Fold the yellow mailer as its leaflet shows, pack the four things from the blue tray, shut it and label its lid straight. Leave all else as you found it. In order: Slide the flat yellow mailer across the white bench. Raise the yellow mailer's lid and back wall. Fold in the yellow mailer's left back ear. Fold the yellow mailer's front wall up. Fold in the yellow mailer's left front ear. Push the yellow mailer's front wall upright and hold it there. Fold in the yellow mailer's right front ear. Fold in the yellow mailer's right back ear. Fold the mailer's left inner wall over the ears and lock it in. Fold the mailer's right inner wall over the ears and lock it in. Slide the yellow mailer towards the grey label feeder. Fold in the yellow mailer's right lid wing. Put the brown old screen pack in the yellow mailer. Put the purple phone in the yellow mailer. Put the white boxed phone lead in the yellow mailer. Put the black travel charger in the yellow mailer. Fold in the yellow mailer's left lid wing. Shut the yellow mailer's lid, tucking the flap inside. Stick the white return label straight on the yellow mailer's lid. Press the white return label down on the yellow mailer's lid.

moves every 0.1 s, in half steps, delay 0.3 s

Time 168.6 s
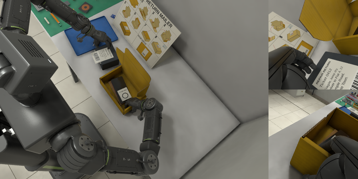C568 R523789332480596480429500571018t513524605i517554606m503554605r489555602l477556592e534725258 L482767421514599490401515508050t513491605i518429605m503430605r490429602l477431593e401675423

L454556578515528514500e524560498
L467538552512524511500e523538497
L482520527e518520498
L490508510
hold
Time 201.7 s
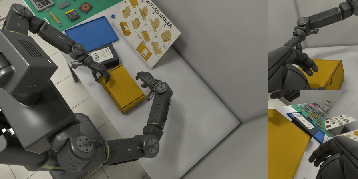C568 R537770367479596518447473580033t513517604i517562605m503562605r489563602l477564592e535722274 L483763365524575438410540514032t513482604i520437605m505437605r492466555l482467550e388708414

R496482466494498492500e515480473 L459496538519464474500
R496486466 L460498539519460474500
R498488465494500494500 L463502542519458474500l500500499
R498492465494500494500 L466506542521458475500e415530427
R496494463493498493500 L466508542522458474500
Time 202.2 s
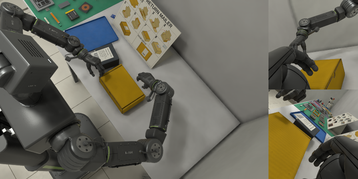C568 R537766363483597515445478581033t513517604i517562605m503562605r489563602l477564592e538719269 L477762372533575443414548514036t513484604i520437605m505436605r492466556l482467551e378706412

R496496463494498494500 L464510543522458474500
R495496465496498493500 L463514545522456474500
R495496465496500493500 L464520546522456474500
R495496465496500493500 L467524543520456473500
R496498463494498494500 L470528540520456473500
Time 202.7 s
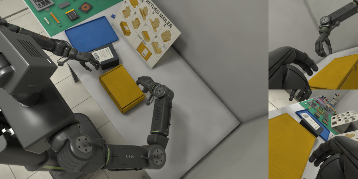C568 R537764356488599511444484581033t513517604i517562605m503562605r489563602l477564592e539717263 L471762381559573466422563499036t513484604i520437605m505436605r492466556l482467550e362712398

R496498463494498494500 L473532538519456474500
R496498463493498493500 L475534535519456474500
R493496463493500493500 L480538533519456474500
R495496465493500493500 L481538532519458474500
R495496465494500494500 L482538530519458474500
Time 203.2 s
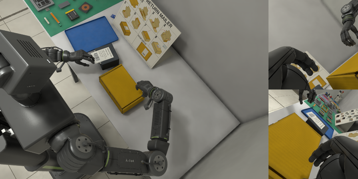C568 R536764349492599507443489581033t513517604i517562605m503562605r489563602l477564592e540715257 L466766391578563496437577488036t513485604i520437605m505436605r492466556l482467550e354725372

R495498470496498493500 L484534526521458475500
R495498476496498493500 L488528519521460475500
R498498484 L493518510515470481500
hold
hold
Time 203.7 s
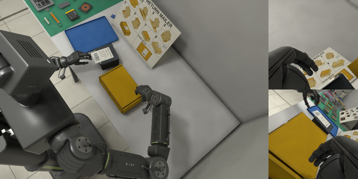C568 R535763342497600503442496581033t513517604i517562605m503562605r489563602l477564592e540713251 L462773399585544530459590483036t513485604i520437605m505436605r492466556l482467550e364740345

hold
hold
hold
L513502507t500499500
L526506513t500493500i500503500m500503500r500500499
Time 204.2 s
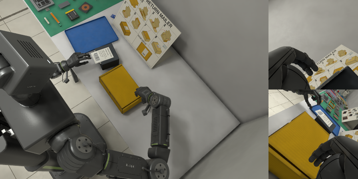C568 R535763341499600502441498581033t513517604i517562605m503562605r489563602l477564592e541712250 L461775401584537540466593484036t513485604i520437605m505436605r492466556l482467550e368743341

L534508519t500498500i500501500m500501500
L536506517t500497500i500504500m500504500
L534504516t500497500i500504500m500504500
L532502516m500504500r500500501
L523500511t500499500
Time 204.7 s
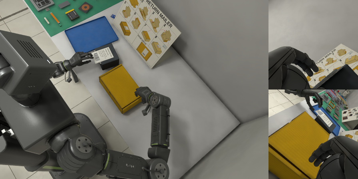C568 R535763341499600502441498581033t513517604i517562605m503562605r489563602l477564592e541712250 L466776403584537540466593484030t513481604i520439605m505438605r492466555l482467550e372745343

Lt500494499i500503500m500503500r500500499l501500500
Lt499500500i500501500m500501500r500500499
Lt500497500i500501500m500502500
Lt501490497i499505499m500505498r500500498l500500499
Lt500498500i500504500m500504500r500500501l500500501
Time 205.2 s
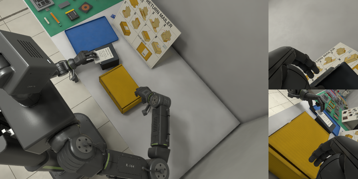C568 R535763341499600502441498581033t513517604i517562605m503562605r489563602l477564592e541712250 L471776405584537540466593484020t513476604i520443605m505443605r492466555l482467550e375747345

Lt499499501m500503501l500500501
Lt499502502i501502501m500502501
Lt500499501i500503501m500504501
Lt500496500i500504500m500505500
Lt500495500i500506500m500505500
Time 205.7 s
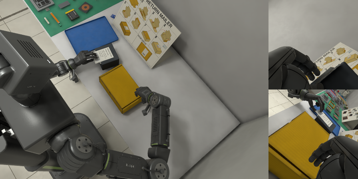C568 R535763341499600502441498581033t513517604i517562605m503562605r489563602l477564592e541712250 L471776405584537540466593484013t513473604i520447605m505447605r492466556l482467550e375747345

Lt500495500i500506500m500505500
Lt500496500i500506500m500505500
L497496500t500496500i500502500m500500499
L494480497t500496498i499504498m500503498
L489462495t501486494i498509496m500507496r500500498l500500498
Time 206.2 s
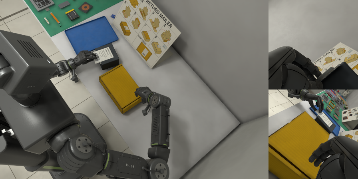C568 R535763341499600502441498581033t513517604i517562605m503562605r489563602l477564592e541712250 L471776405584537540466593484001t513468605i520454606m505454606r492466556l482467550e375747345

L487446490t502478489i497513494m499512494
L483436486t503476488i496514494m499512494r500500497l501500498
L485432483m499512493l501500498
L490434485r500500498
L497436480i500515493m501510494r500500498l500500498
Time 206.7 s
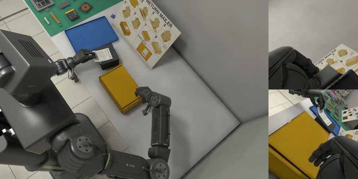C568 R535763341499600502441498581033t513517604i517562605m503562605r489563602l477564592e541712250 L469769404583538540466593484000t512464603i519456605m503456605r492466554l482467548e371745343

L501438476r500500498l500500498
L505438472
L505442472i498513494r500500498l500500498
L505456480
hold
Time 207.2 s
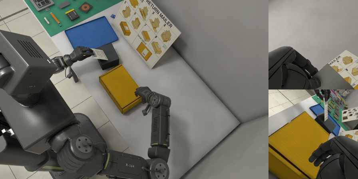C568 R535763341499600502441498581033t513517604i517562605m503562605r489563602l477564592e541712250 L468758401583538540466593484000t512464603i519457605m501457604r492466551l482467546e366742341

Lt503478489r500499498l500499499
hold
hold
hold
Le492496514
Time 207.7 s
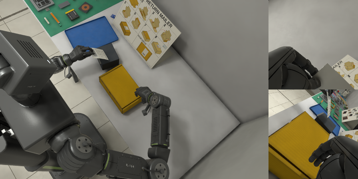C568 R535763341499600502441498581033t513517604i517562605m503562605r489563602l477564592e541712250 L469751398584537540466593484000t512464603i518456605m501457604r492466548l482466544e364740338

Le481490534
Lt503478489m503510494r499499499l500499499e472484553
Le469480564
Le471478572
Le472474579
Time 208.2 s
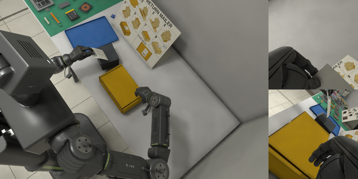C568 R535763341499600502441498581033t513517604i517562605m503562605r489563602l477564592e541712250 L469751398584537540466593484000t512464603i518456605m501457604r492465547l482465543e362739342

L499500499e475470587
Le480464597
Le487460606
Lt502479489i498514493m502511494r500499500e495454616
L497500500e505450623
